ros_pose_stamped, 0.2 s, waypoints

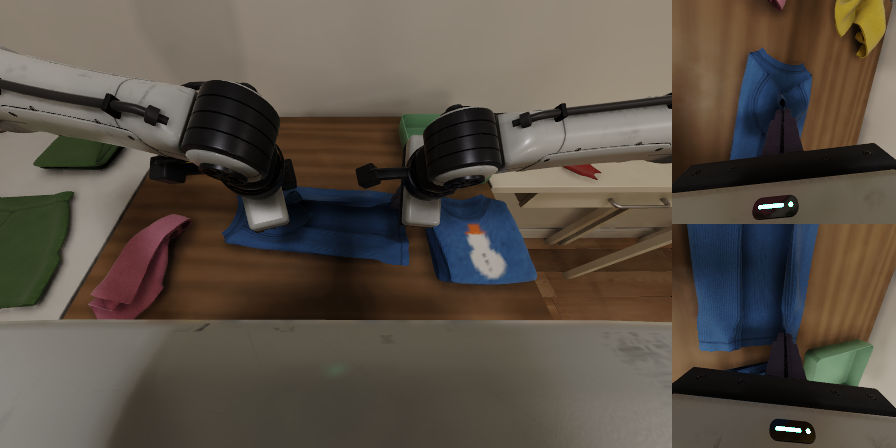R 429 -131 39, 44 -4 -90, 90 -9 44, 2. L 402 121 72, 42 15 -90, 86 26 45, 3. Base. Head 0 58. Camera 138 0 420, 53 0 -85, 0 -100 0
right_pose: {position: {x: 0.4287, y: -0.1310, z: 0.0387}, orientation: {x: 0.721, y: 0.655, z: 0.152, w: 0.165}}
right_gripper: {position: 0.0021}
left_pose: {position: {x: 0.4016, y: 0.1214, z: 0.0720}, orientation: {x: 0.579, y: 0.782, z: 0.191, w: 0.126}}
left_gripper: {position: 0.0026}
base: {forward: 0.0000, left: 0.0000, turn_left: 0.000}
head: {pan: 0.002, tilt: 1.018}

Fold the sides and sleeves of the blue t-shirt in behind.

right_pose: {position: {x: 0.4187, y: -0.1310, z: 0.0247}, orientation: {x: 0.719, y: 0.654, z: 0.158, w: 0.177}}
left_pose: {position: {x: 0.3816, y: 0.1214, z: 0.0370}, orientation: {x: 0.555, y: 0.797, z: 0.202, w: 0.131}}
left_gripper: {position: 0.0018}
base: {forward: -0.0002, left: 0.0000, turn_left: 0.000}
